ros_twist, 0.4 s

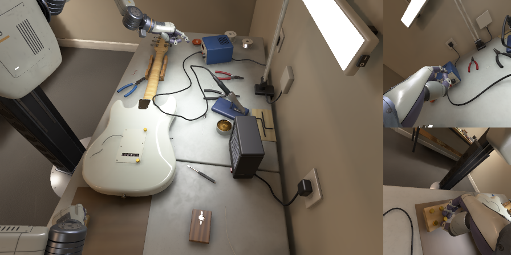R 428 -369 34, 0 0 -100, -87 50 0, 12, tips 15 33 124, 24 61 125, 7 61 125, -10 40 66, -22 39 59. L 430 464 138, 32 20 -93, -79 -48 -37, 0, tips 33 -78 94, 29 -110 121, 5 -40 64, -10 -37 59, -22 -37 54. Base. Camera 791 -405 716, -19 58 -79, 95 31 0

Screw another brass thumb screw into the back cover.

right_twist: {linear: {x: 0.000, y: 0.000, z: 0.000}, angular: {x: 0.00, y: 0.00, z: 0.00}}
right_gripper: {position: 0.003}
right_thumb: {thumb_x: 0.000, thumb_y: 0.000, thumb_z: 0.001}
right_index: {index_x: 0.000, index_y: -0.011, index_z: 0.000}
right_middle: {middle_x: 0.000, middle_y: -0.006, middle_z: 0.000}
right_ring: {ring_x: 0.000, ring_y: 0.000, ring_z: 0.000}
right_little: {little_x: 0.000, little_y: 0.000, little_z: 0.000}
left_twist: {linear: {x: 0.000, y: 0.000, z: 0.000}, angular: {x: 0.00, y: 0.00, z: 0.00}}
left_gripper: {position: 0.000}
left_thumb: {thumb_x: 0.000, thumb_y: 0.000, thumb_z: 0.000}
left_index: {index_x: 0.000, index_y: 0.000, index_z: 0.000}
left_middle: {middle_x: 0.000, middle_y: 0.000, middle_z: 0.000}
left_ring: {ring_x: 0.000, ring_y: 0.000, ring_z: 0.000}
left_little: {little_x: 0.000, little_y: 0.000, little_z: 0.000}
cmd_vel: {linear: {x: 0.000, y: 0.000}, angular: {z: 0.000}}
